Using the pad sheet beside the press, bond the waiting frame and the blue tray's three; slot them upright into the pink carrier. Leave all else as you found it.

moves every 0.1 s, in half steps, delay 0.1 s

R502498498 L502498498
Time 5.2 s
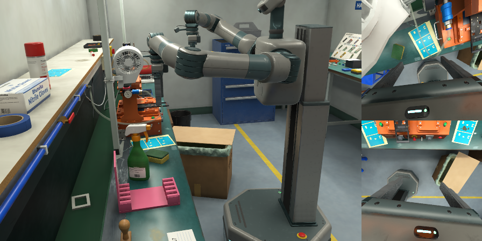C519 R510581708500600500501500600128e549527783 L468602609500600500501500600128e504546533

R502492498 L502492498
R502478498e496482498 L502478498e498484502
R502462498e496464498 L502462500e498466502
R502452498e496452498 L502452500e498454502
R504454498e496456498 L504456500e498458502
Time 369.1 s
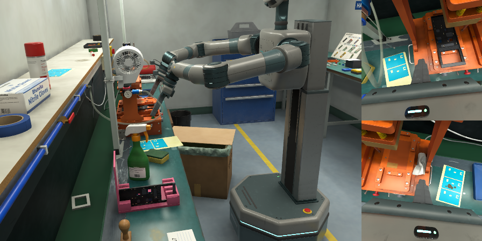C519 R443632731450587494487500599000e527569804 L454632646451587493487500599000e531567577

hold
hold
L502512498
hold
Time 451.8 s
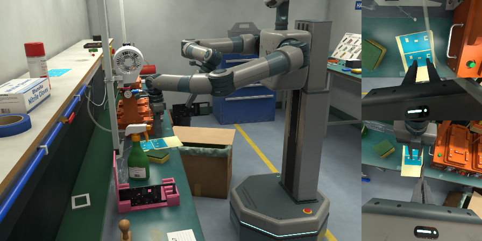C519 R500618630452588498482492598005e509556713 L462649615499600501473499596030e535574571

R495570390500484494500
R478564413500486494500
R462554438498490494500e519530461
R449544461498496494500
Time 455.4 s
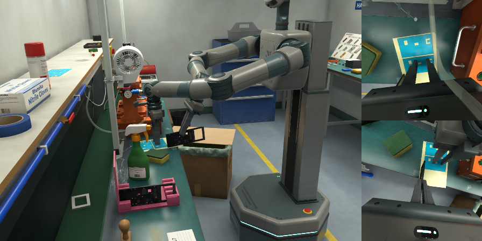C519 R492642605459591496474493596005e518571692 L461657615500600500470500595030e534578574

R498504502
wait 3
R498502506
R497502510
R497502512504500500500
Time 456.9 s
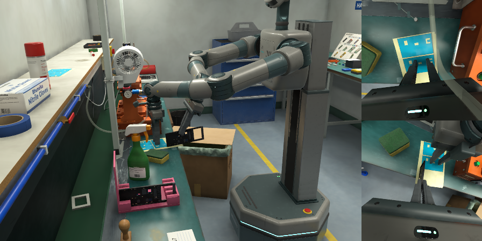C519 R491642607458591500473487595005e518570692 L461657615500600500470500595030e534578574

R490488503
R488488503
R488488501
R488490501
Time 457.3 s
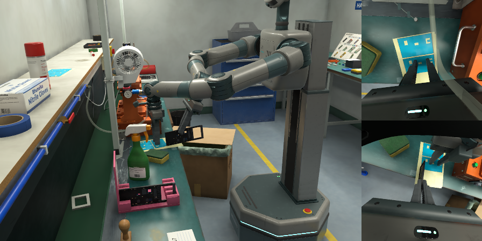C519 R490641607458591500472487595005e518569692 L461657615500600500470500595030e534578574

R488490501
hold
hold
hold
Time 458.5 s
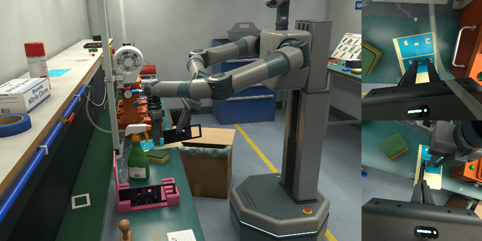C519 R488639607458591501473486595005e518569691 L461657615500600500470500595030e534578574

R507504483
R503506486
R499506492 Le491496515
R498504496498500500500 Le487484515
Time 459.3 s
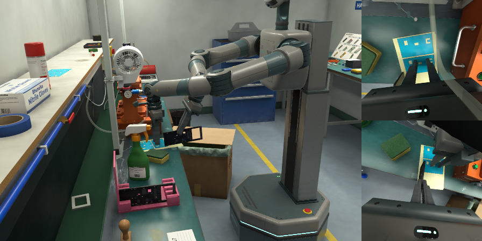C519 R489640604457590502475486596005e520569687 L461657615500600500470500595030e534573574

L505480482
L512474467
L519478453498496494500
L522488446
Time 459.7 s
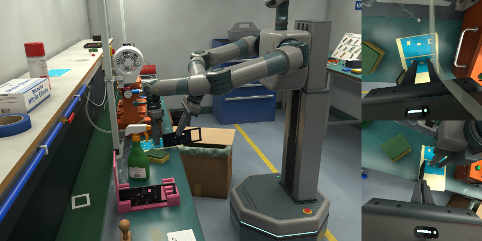C519 R488642603457590502475486596005e521569686 L461655612501600499469501595033e534572572

L521500448498498494500
L517514457
R500500502 L512520475
L509524487502498494500
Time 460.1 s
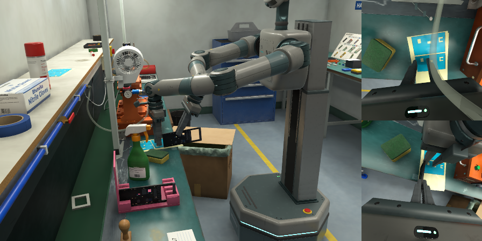C519 R488641603457590502475486596005e521569686 L464654604501600497468503595033e537571567

L506524498
L504520502
hold
hold
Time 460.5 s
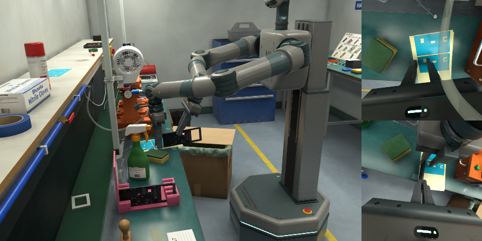C519 R488641603457590502475486596005e521569686 L465656603502600498468503595032e538573566

hold
hold
hold
hold
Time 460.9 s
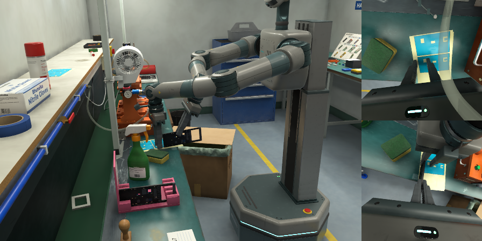C519 R488641603457590502475486596005e521569686 L465656603502600498468502595032e538573566

hold
L504520500500498496503
hold
hold
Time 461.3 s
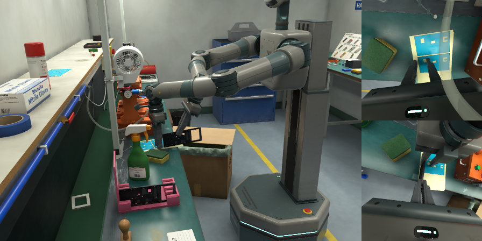C519 R488641603457590502475486596005e521569686 L465656603502600498468502595034e538573566

hold
L504520502498498494500
hold
hold
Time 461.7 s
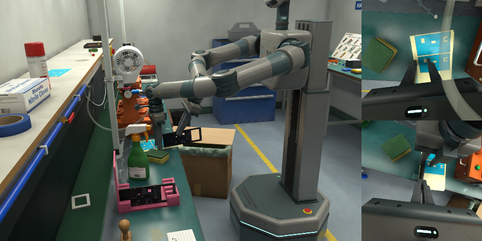C519 R488641603457590502475486596005e521569686 L465656602502600499468502595035e538573566

hold
hold
hold
hold
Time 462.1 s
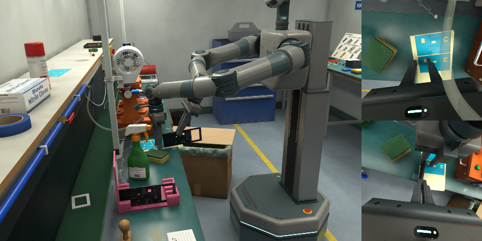C519 R488641603457590502475486596005e521569686 L465656602502600498468502595035e538573566

hold
hold
hold
hold
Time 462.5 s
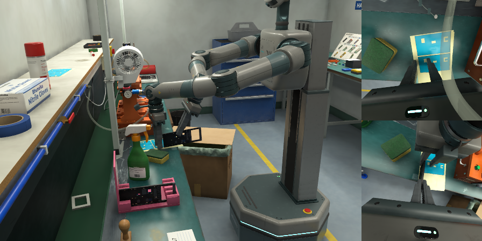C519 R488641603457590502475486596005e521569686 L465656602502600498468502595035e538573566

hold
hold
hold
hold
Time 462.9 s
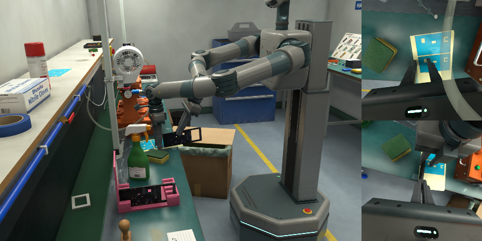C519 R488641603457590502475486596005e521569686 L465656602502600498468502595035e538573566

hold
hold
hold
hold
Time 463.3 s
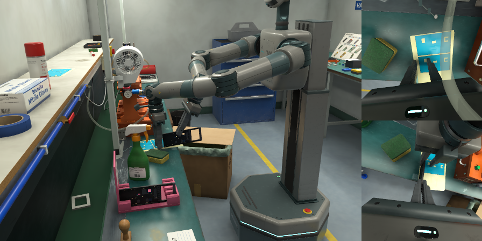C519 R488641603457590502475486596005e521569686 L465656602502600498468502595035e538573566

hold
hold
hold
hold
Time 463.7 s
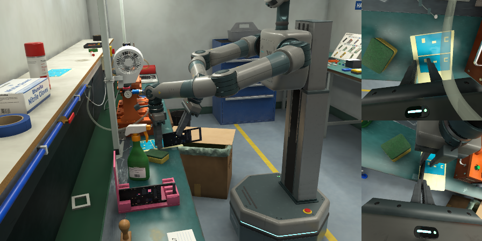C519 R488641603457590502475486596005e521569686 L465656602502600498468502595035e538573566

hold
hold
hold
hold
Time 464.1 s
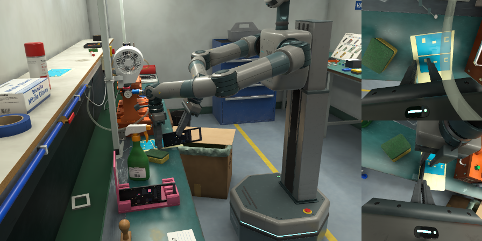C519 R488641603457590502475486596005e521569686 L465656602502600498468502595035e538573566

hold
hold
hold
hold
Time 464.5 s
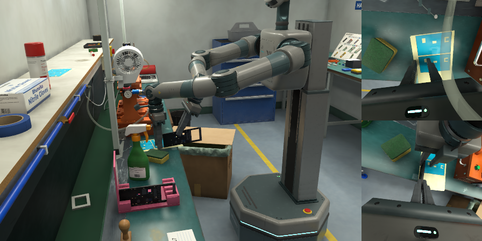C519 R488641603457590502475486596005e521569686 L465656602502600498468502595035e538573566

hold
hold
hold
hold
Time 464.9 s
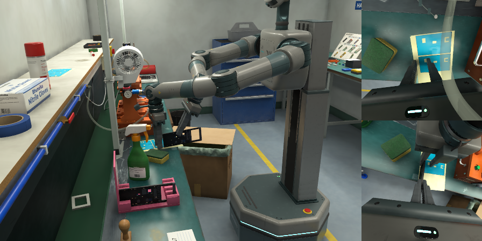C519 R488641603457590502475486596005e521569686 L465656602502600498468502595035e538573566

hold
hold
hold
hold
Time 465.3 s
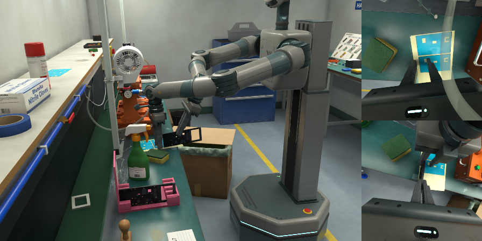C519 R488641603457590502475486596005e521569686 L465656602502600498468502595035e538573566

hold
hold
hold
hold
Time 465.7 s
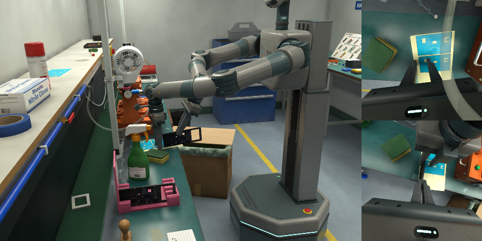C519 R488641603457590502475486596005e521569686 L465656602502600498468502595035e538573566

hold
hold
hold
hold
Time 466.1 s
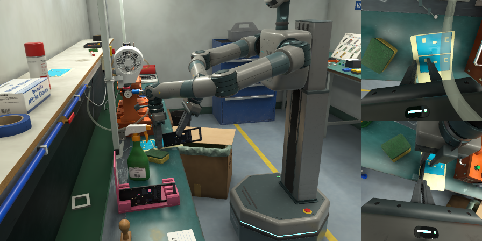C519 R488641603457590502475486596005e521569686 L465656602502600498468502595035e538573566

R498504500506502502500
R496506500510502503500
R496510500510502503500
R496510502
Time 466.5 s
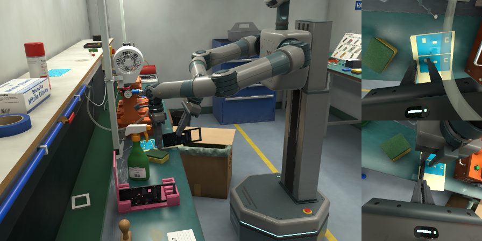C519 R488642603457590504476484596005e522570685 L465656602502600498468502595035e538573566

R496508506
R495504512
R495504514
R495502514
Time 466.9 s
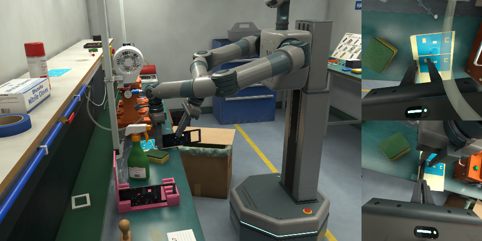C519 R487643603455589506476481595005e523570683 L465656602502600498468502595035e538573566

R495502512502500500500
R497500510504500500500
R497496508
R496490506
